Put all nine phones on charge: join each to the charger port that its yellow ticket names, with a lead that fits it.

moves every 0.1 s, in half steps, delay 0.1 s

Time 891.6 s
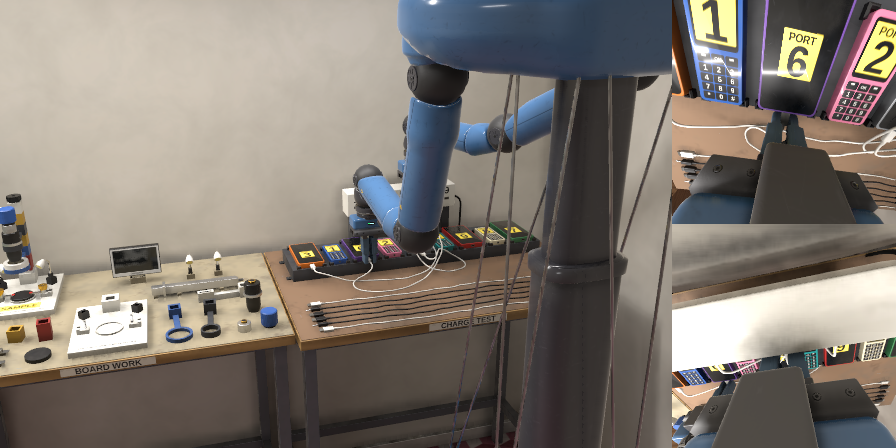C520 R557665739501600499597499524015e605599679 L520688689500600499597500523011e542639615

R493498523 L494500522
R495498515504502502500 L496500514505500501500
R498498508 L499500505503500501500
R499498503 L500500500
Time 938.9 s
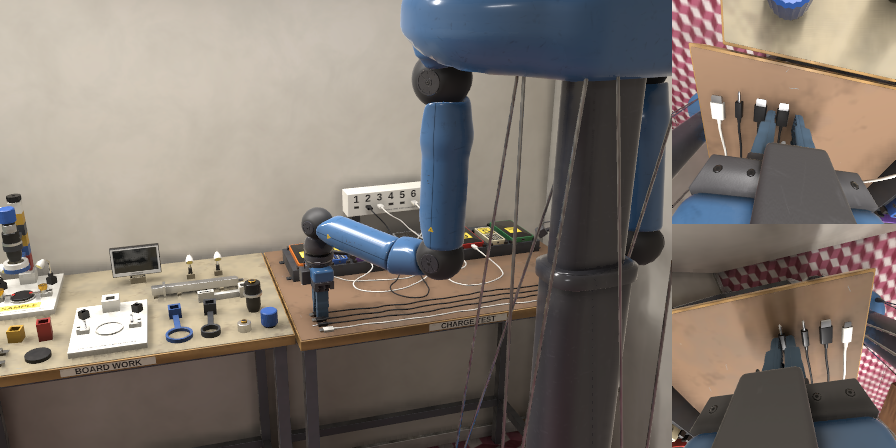C520 R651697670500600500523500403008e656639590 L487697632500600500476500597016e551641584

hold
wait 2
R492472502500496500500 L507470508500504500500
R481448504500490500500 L511440519500510500500
R469446507500478500500 L521434536500522500500
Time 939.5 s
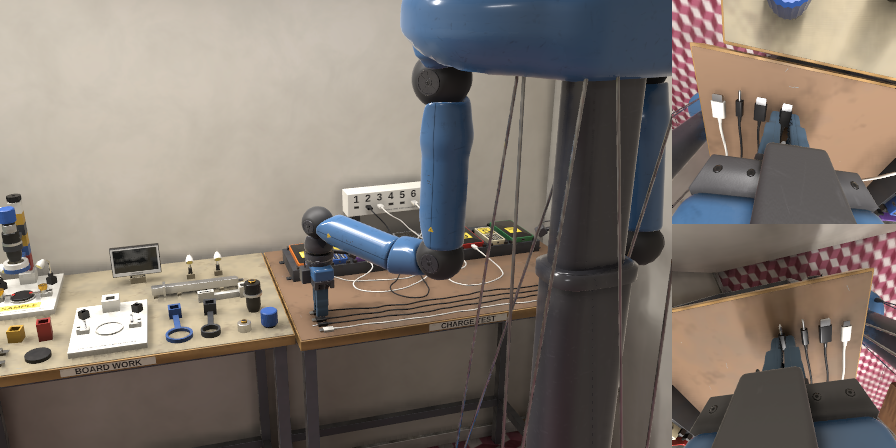C520 R650693671500600500525500403008e657639591 L488693633500600500478500598015e551641584

R458456511500468500500 L533444555500532500500
R450464513498464501500 L539458570500536500500
R446472515498464501500 L543472577499536498500
R442478516500464500500 L547482579499536498500
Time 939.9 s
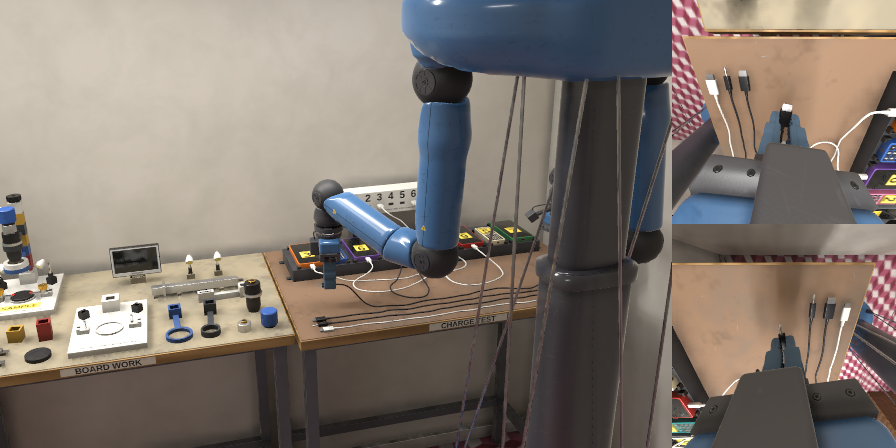C520 R640684673500600500547500412008e658641598 L496682645499600500501500600015e547641589

R441482514500464500500 L547488579502536499500
R441484514498464501500 L549490578502536499500
R439488515499466503500 L549490578502536499500
R440490517501466502500 L549488575502536499500
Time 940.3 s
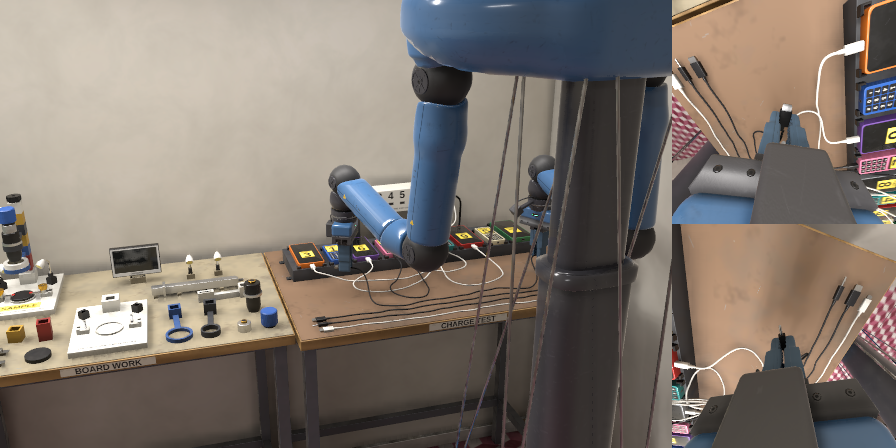C520 R627680676501600500569499428008e657641606 L506679663499600500529501596015e544641597

R440492517500464500500 L552486576500536500500
R439492515498464501500 L554484575500536500500
R439494515498464501500 L554480572501536497500
R440496517501464502500 L555476570501536497500
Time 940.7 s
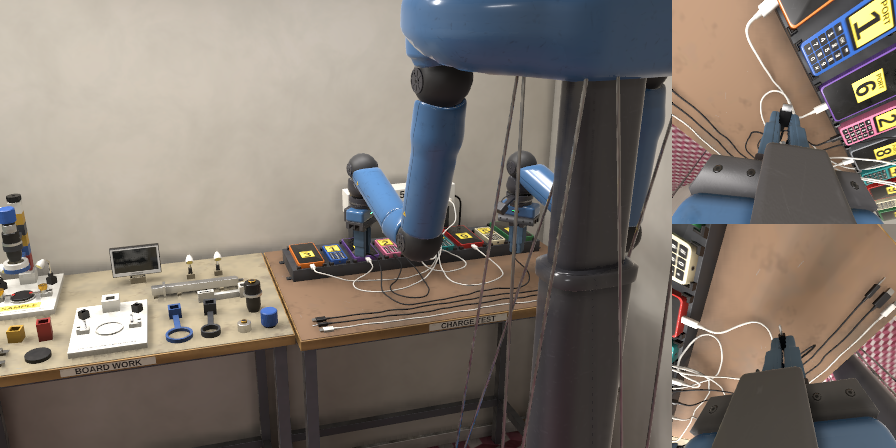C520 R614679680501600500586499449008e652641615 L518676679499600500554501584015e543638608

R438496518501464502500 L557474569500536500500
R438498518500464500500 L558472566500536500500
R439500519500464500500 L558470566502536499500
R441502521501464502500 L555472570502536499500
